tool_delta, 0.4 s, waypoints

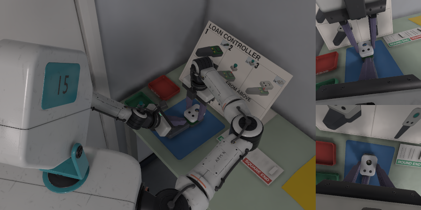R 163 993 763, 0 100 1, 63 0 -78, 58. L 111 1006 725, 67 62 40, 51 1 -86, 0. Base. Camera 1051, 1 78 63, 100 -1 0

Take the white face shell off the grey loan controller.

R499542479500499500490 L492501502500496500500 B500500500
